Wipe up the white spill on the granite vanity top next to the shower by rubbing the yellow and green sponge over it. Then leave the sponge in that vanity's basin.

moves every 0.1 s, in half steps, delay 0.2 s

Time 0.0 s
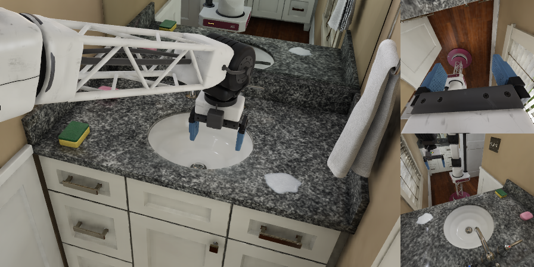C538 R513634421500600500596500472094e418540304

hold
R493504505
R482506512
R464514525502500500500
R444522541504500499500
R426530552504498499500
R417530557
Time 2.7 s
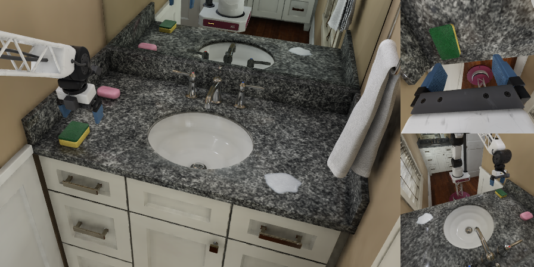C538 R416672490504599515597499477094e395554342

R466540524
R480528513
R491512505
R498506502
R500502502502500500500
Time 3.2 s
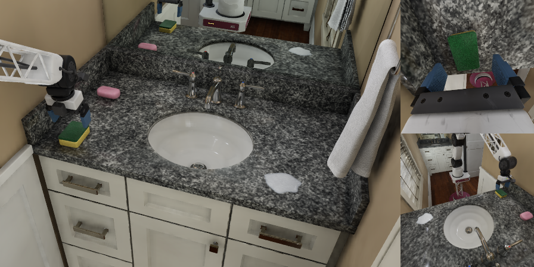C538 R405683497504599516597500477094e391560351

hold
hold
R500510502
R497520504
R495538507
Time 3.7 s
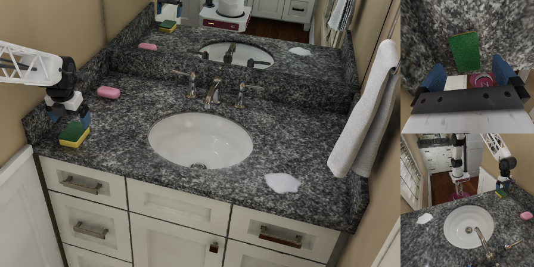C538 R405683498504598517597500477094e391560352

R496548512
R499552510
R501544508500502500500
R501532506
R501520504
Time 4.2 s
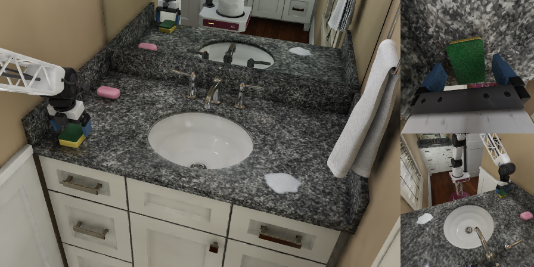C538 R404694500504598517597500476094e391564357

R500508502
hold
hold
R500498500500500500460
R500500500500500500460
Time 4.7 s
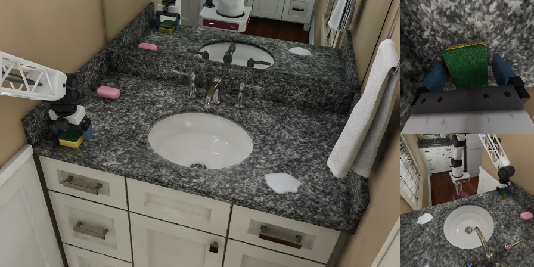C538 R405698501504598517597500476094e391566360

R502500500500500500460
hold
R500498500500500500463
hold
hold
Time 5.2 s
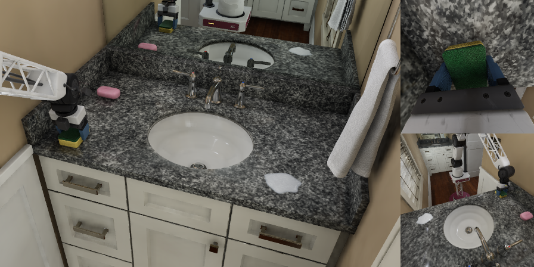C538 R405698501504598517597500476061e392566360

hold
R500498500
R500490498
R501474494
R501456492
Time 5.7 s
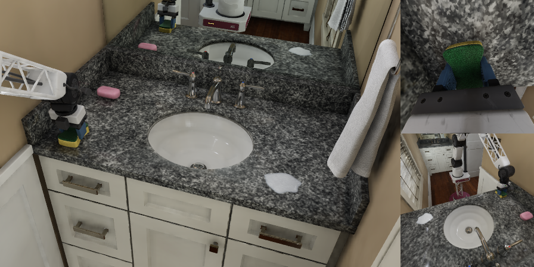C538 R405697501504598517597500476048e391566360

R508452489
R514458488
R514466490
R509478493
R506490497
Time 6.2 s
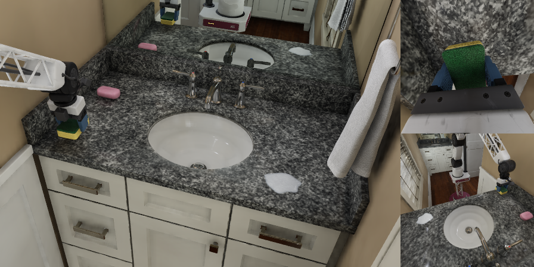C538 R407687498504598517597500476063e392562354

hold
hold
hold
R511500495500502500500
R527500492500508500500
